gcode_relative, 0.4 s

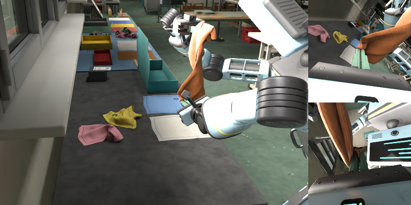R 455 -84 505, -57 82 -7, -82 -57 0, 4. L 513 -27 264, 36 -92 -14, -83 -38 41, 3. Base. Camera 553 1015 710, 6 -92 -40, -100 -7 2

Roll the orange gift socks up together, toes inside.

T1 G91 G1 X17.1 Y4.0 Z4.8 A-0.5 B-0.2 C2.1 S0.4
T2 G91 G1 X-1.3 Y-0.6 Z-5.6 A6.2 B-14.3 C-2.9 S0.0
